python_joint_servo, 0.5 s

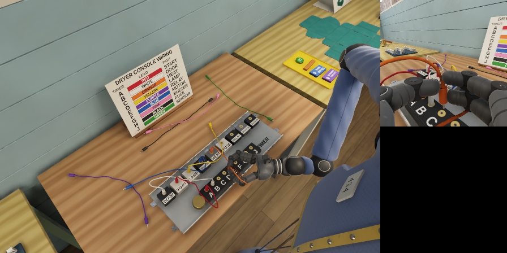R joints 19 65 -109 124 69 6 124, 422 -233 123, 87 48 -7, 48 -88 -6, 5, tips 0 -16 159, 15 7 161, -15 15 161. Torso joints 894. Base. Camera 307 243 1031, 31 -52 -80, -87 -49 -2
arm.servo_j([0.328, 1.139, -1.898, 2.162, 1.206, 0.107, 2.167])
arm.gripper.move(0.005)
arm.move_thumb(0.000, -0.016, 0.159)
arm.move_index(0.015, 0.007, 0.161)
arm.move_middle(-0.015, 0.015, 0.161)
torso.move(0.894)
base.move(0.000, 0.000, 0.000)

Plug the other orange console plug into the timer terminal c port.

arm.servo_j([0.340, 1.061, -1.872, 2.063, 1.197, 0.073, 2.206])
arm.gripper.move(0.000)
arm.move_thumb(0.000, -0.011, 0.156)
arm.move_index(0.015, 0.002, 0.158)
arm.move_middle(-0.015, 0.009, 0.158)
